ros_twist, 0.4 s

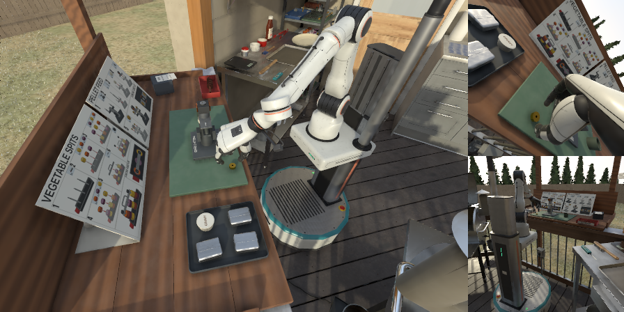R 617 125 1012, -4 -26 -97, 99 -15 0, 33, tips 21 29 177, 22 104 178, 9 61 105, -14 57 94, -30 55 85. Base. Camera 819 696 1649, -25 -66 -71, -94 35 0

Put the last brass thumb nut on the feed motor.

twist: {linear: {x: 0.003, y: -0.003, z: 0.000}, angular: {x: 0.00, y: 0.00, z: 0.00}}
gripper: {position: 0.032}
thumb: {thumb_x: 0.000, thumb_y: 0.000, thumb_z: 0.000}
index: {index_x: 0.000, index_y: 0.000, index_z: 0.000}
middle: {middle_x: 0.000, middle_y: 0.000, middle_z: 0.000}
ring: {ring_x: 0.000, ring_y: 0.000, ring_z: 0.000}
little: {little_x: 0.000, little_y: 0.000, little_z: 0.000}
cmd_vel: {linear: {x: 0.000, y: 0.000}, angular: {z: 0.000}}
